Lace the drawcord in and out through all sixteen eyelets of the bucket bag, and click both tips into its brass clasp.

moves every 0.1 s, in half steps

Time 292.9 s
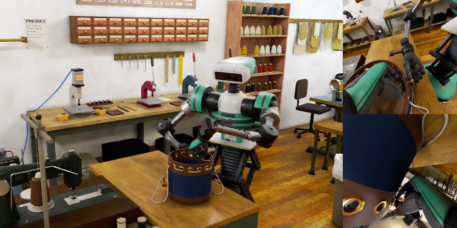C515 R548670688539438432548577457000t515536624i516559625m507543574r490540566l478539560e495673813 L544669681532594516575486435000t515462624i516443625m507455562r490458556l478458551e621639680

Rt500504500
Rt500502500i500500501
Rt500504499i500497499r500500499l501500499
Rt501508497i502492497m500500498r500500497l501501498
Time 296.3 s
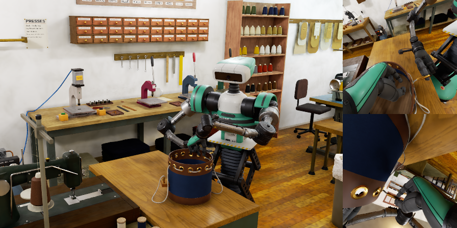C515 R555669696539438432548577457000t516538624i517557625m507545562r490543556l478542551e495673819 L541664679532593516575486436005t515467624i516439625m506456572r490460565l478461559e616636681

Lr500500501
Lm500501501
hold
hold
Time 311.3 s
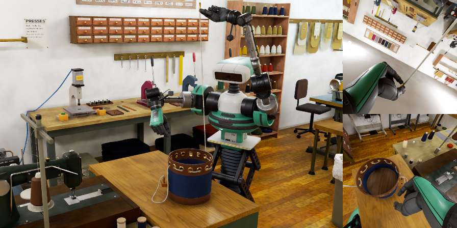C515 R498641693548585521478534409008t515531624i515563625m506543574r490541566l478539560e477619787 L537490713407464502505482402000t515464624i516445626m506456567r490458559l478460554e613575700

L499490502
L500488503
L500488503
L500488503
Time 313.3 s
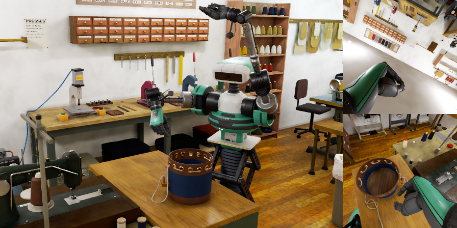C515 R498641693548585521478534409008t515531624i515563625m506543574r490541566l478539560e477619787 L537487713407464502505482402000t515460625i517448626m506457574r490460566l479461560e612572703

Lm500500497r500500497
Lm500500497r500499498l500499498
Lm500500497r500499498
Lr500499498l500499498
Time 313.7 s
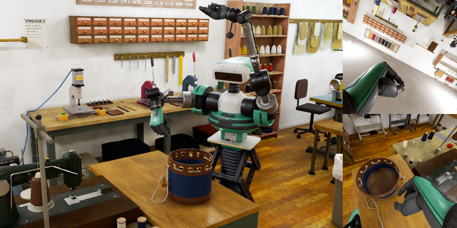C515 R498641693548585521478534409008t515531624i515563625m506543574r490541566l478539560e477619787 L537487713407464502505482402000t515460624i517449626m506457570r490459562l479460556e612572703

Lt501496498
Li501504498
Ri500501500 Lt500496498
Rt500495501i500506501 Li501504499
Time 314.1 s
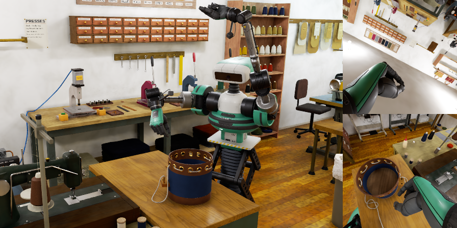C515 R498641693548585521478534409008t515531624i515563625m506543574r490541566l478539560e477619787 L537487713407464502505482402000t515460624i517449625m506457568r490459561l479460555e612572703

Rt500482503i499520503
Rt500468501i499532501
Rt500464498i500535497
Rt500473496i501524495 Lt500496499
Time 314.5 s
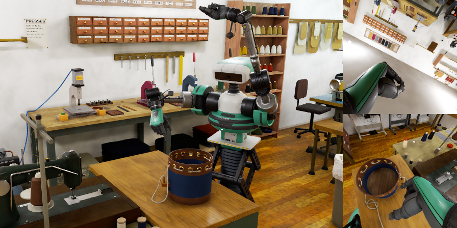C515 R498641693548585521478534409059t515497625i515598626m506544574r490541566l478539560e477619787 L537487713407464502505482402000t515460624i518449626m506457568r490459561l479460555e612572703

Li500503499
hold
hold
hold
hold
Lt500496498
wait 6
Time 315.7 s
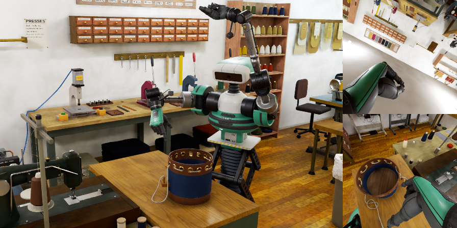C515 R498641693548585521478534409070t515488623i515601625m506544574r490541566l478539560e477619787 L537487713407464502505482402000t515461624i517450625m506457568r490459561l479460555e612572703

R501504506497494500500t500508501i500497500 L506510492505496494500t500497499i500501499
R500508513494486498500t500514501i500491500 L511522478512490487500t500501500i500496501m500500502r500500501l500501501
R501516521490474497500t500515499i500490500 L521538463524484478500t500508500i499488501m500500504r500500504l500501503
R501520526487466498500t500513494 L527552455532480471500t500510500i498481502m500500506r500501505l500501504
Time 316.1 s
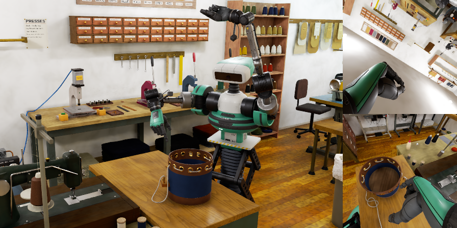C515 R498643696546586522488531406052t515501624i515592626m506544574r490541566l478539560e477621789 L539492709404473492510491401000t515463624i517447626m506457570r490459562l478460556e616576698

R500526530485462496500t500512487i500493491 L529562452536476469500i498487500
R499530534485462496500t501511484i500489483 L529566455537474468500r500500502
R501532536482462497500t501510488i501489483 L529568459540474470500t500501500e562528464
R501532536482460497500t501512493i501490489 L526568462542472471500e569526472
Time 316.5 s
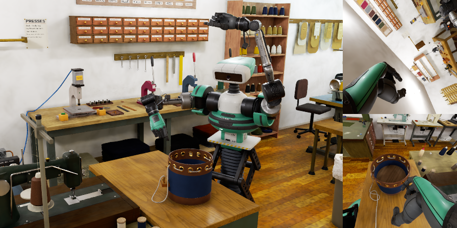C515 R498649702542587524512521403034t516514610i516581614m506544574r490541566l478539560e475627795 L544505699404496473526510404011t514472624i515435626m506457575r490460566l478461559e628584688

R501532536484460498500t501510498i501490497 L526572462541472473500
R502532534484462498500t501512499i501489499 L527572461541472476500t501499501
R502532534482462497500i501488500 L526574462543470477500
R502534534482462497500i501495500 L523576463544470478500
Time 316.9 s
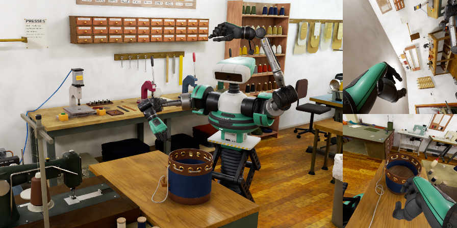C515 R498657710536590524543507410012t517528606i517567608m506544574r490541566l478539560e475631801 L551524689415527455552533421011t515471624i515435626m506457575r490460566l478461559e641589684

R501532536482462497500i501495500 L522576464545470481500t500499500
R502532534482464497500t500496500i500499499 L522576464543468483500e554516498
R502532534482464497500t500496499i501495498m500500498r500500498l500500499 L523578463543468483500
R503534535484462498500t501500500i500499500m499500500r500499500l501500500e501508516 L525580464544468485500
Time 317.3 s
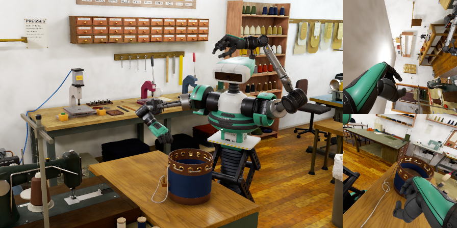C515 R498663716532592521563496423010t517529606i518563607m506544574r490541566l478539560e475635805 L555540682429550450570545445010t515470625i515435626m506457575r490460566l478461559e652594683

R503534535483462500500t500503500m500500501 L522582464544468488500
R502534534481462498500m500500501 L522584464544466488500
R501532536480464500500t500501500i500499500 L522586464544466488500
R502532537480462500500t500503499i500496499m500500498r500501498l500500498 L521586466543464490500
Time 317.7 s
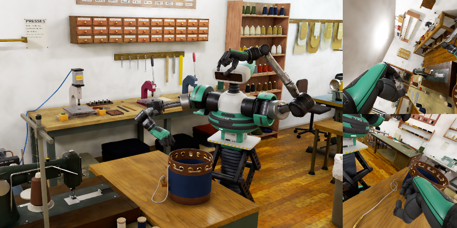C515 R498671725527595516584485447008t517530606i518562607m506543574r490540566l479539560e475637809 L562561674448573456585550484010t515470625i515435626m506457575r490460566l478461559e661600683

R503532535482462501500t500501500i500499500m500501500r500501500l500499500 L521586466543464493500
R502534534482462501500i500501500m500500501 L521588463543464493500e535522507
R500534533482462501500i500502501m500500501r500500501l500500501 L521590463542464491500e531516509
R500532533482460501500 L519590465542464491500
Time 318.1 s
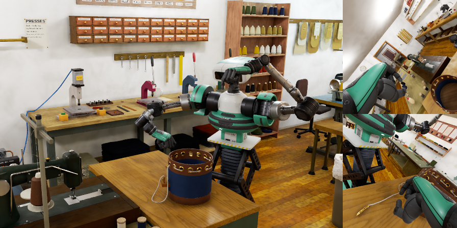C515 R498678731523597510594481472006t517532606i518561607m506544574r490541566l479538560e476640812 L566578668461586468587546518010t515470625i515435626m506457575r490460566l478461559e669604684

R500532533480460500500 L518592466540462493500
R500532533480460500500 L518592466540462493500
R500534533482458501500 L520592467540462493500
R501534531483458500500 L520594467539460495500
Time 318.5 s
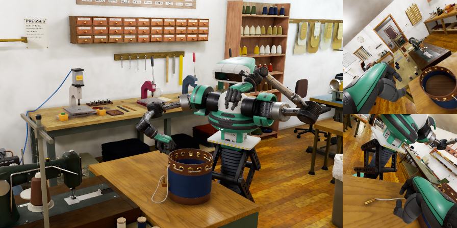C515 R498685738521598502598479503006t517532606i518562608m506543574r490541566l479539560e476642814 L570598661472595486579531553010t515470625i515435626m506457575r490460566l478461559e673610685

R500534530481458498500e501502508 L520596467538460493500
R500534530478460499500 L521596469538460493500
R499532532478458499500 L521596469538460493500
R499534532480458500500 L523598470538460493500e506516502
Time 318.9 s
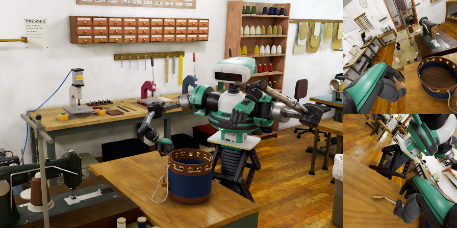C515 R498693745523597493590482540006t517532606i518562608m506543574r490541566l479539560e477642816 L576622654478597509557505582010t515470625i515435626m506457575r490460566l478461559e675615685

R499534532480458500500 L522598471538460493500e506514502
R498534529481458498500 L523598473538458493500e506514502
R498536529481460498500 L525598474536458492500
R498532526481462498500 L524590475532462494500
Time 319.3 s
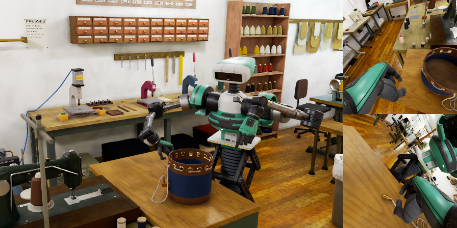C515 R498701751527595486573489567006t517532606i518562608m506543574r490541566l479539560e477643818 L581643649476593529529478593010t515470625i515435626m506457575r490460566l478461559e677618686

R499524522484470498500 L517570480525470497500
R498516516490480500500 L512546487518480496500
R498506509496490499500 L506522495510490497500
R500502503
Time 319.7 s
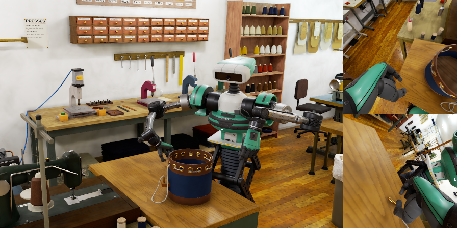C515 R498704754530594483561495579006t517532606i518562608m506543574r490541566l479539560e478643820 L584654647473588538513464592010t515470625i515435626m506457575r490460566l478461559e676621686

L500500500
hold
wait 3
R500500497
hold
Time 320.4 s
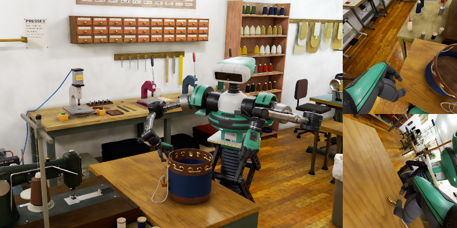C515 R498705754530594483561495579006t517532606i518562608m506543574r490541566l479539560e478644820 L584654647473588538513464592010t515470625i515435626m506457575r490460566l478461559e676621686

hold
hold
R500512503499498502500
R500524503
R500530503500498500500
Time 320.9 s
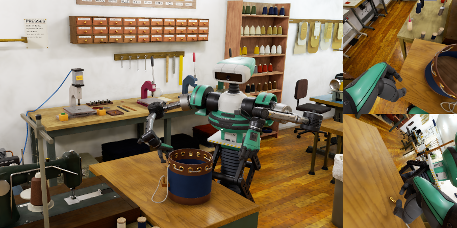C515 R498707754530594483561495579006t517532606i518562608m506543574r490541566l479539560e478644820 L584654647473588538513464592010t515470625i515435626m506457575r490460566l478461559e676621686

R502528501
R502528501
R502526501
R500516500
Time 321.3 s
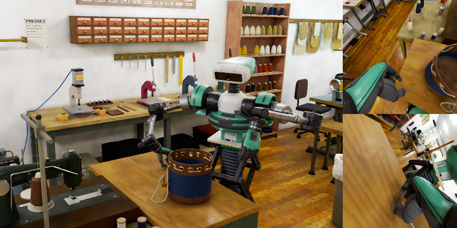C515 R498713754530594483560495580006t517532606i518562608m506543574r490541566l479539560e478647819 L583654647473588538513464592010t515470625i515435626m506457575r490460566l478461559e676621686

hold
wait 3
R500500500
R500502500
hold
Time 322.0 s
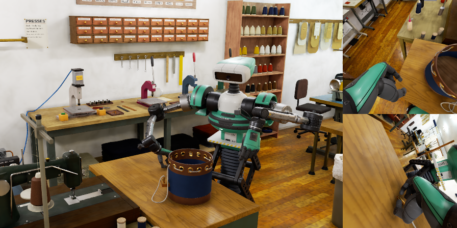C515 R498714754530594483560495580006t517532606i518562608m506543574r490541566l479539560e479647819 L584654647473588538513464592010t515470625i515435626m506457575r490460566l478461559e676621686

R500502503
R500502500
R500502500
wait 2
Rt500505500i500495500
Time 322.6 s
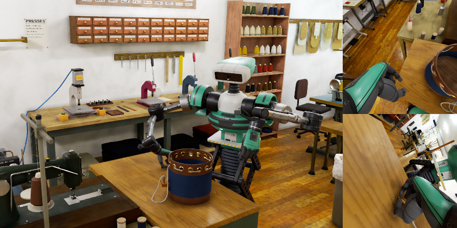C515 R498715754530594483560495580006t517532606i518562608m506543574r490541566l479539560e479647819 L584654647473588538513464592010t515470625i515435626m506457575r490460566l478461559e676621686

R500502500
Ri500495500
R500504500i500495500
Rt500501500i500495500
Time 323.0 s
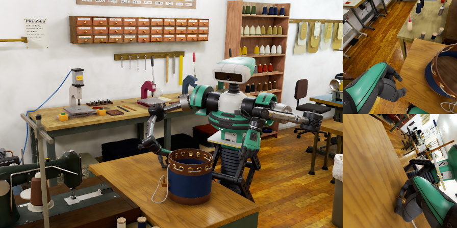C515 R498715754530594483560495580000t517536606i518557608m506543574r490541566l479539560e479647819 L584654647473588538513464592010t515470625i515435626m506457575r490460566l478461559e676621686

R500502500t500497500i500499500
Rt500499499i500499499r500500499l500500499
Rt501503498i501497498m500500497r500500497l501500497
Rt501503498
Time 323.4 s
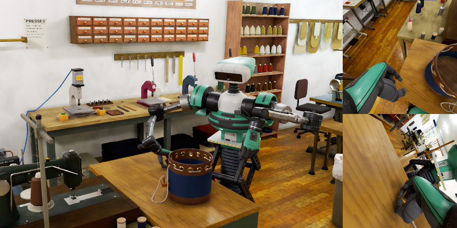C515 R498715754530594483560495580000t517535606i519556607m506543574r490541566l479539559e479647819 L584654647473588538513464592010t515470625i515435626m506457575r490460566l478461559e676621686

Rt501504499i501496499m500500497r500500497
Rm500500497r500500497l501500497
Rm500500497
Ri500496498m500500497r500500497
